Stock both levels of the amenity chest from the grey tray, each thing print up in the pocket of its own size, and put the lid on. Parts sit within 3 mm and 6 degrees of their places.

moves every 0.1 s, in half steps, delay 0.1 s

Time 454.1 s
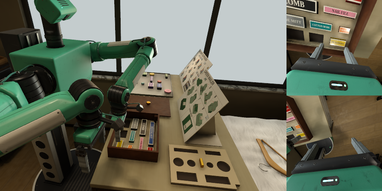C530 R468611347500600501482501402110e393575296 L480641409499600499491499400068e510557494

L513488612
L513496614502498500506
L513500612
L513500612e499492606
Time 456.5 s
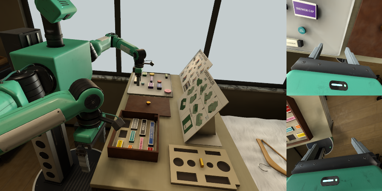C530 R468611347500600501482501402110e392575296 L499642552499600499492499400074e433582618

L517500610e434542508
L515500610e444536503
L515500610e456524501
L515500610e466522499
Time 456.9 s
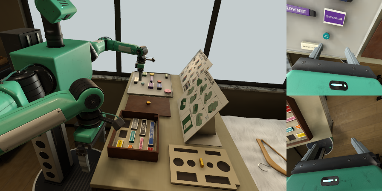C530 R468611347500600500482500402110e393576296 L502642575499600499492499400074e420590619

L515500610
L515500610
L515500612
L515500610e494502500
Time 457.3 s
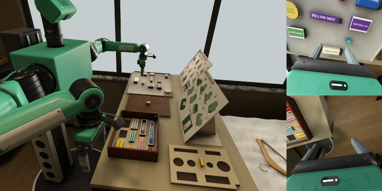C530 R468611347500600500482500402110e393575296 L506642599499600499492499400074e415592618

L515502610e502504500
L515504608e510500500
L514508598e516490502
L512510580e518488502
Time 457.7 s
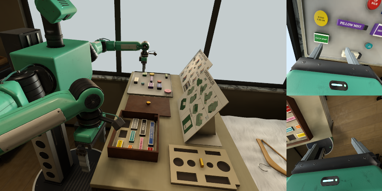C530 R468611347500600500482500402110e393576296 L509644622499600499492499400074e416592618

L509512556e512496500
L507512532e510496500
L502508514
L500502504
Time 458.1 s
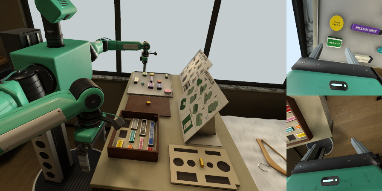C530 R468611347500600500482500402110e393576296 L510647630499600499492499400074e418591619

hold
hold
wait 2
L498498496
L498496494
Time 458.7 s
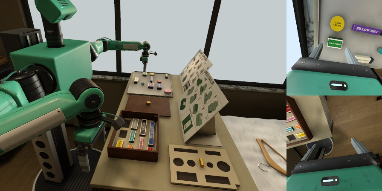C530 R468611347500600500482500402110e393576296 L510647630500600500492500400074e418591619

hold
hold
hold
L498512500
L500526500
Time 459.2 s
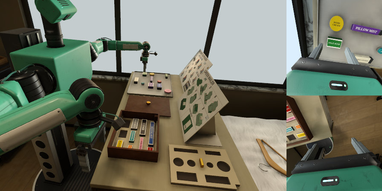C530 R468611347500600500482500402110e393576296 L510647630500600500492500400074e418591619

L500532498
L498530498
L498528498
L498524500
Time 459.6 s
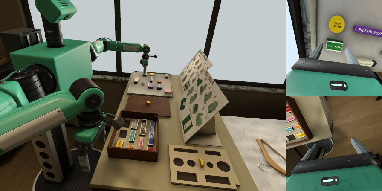C530 R468611347500600500482500402110e393576296 L510654630499600500492500400074e418590619

L498514500
hold
L500498498
L498498498502500500476
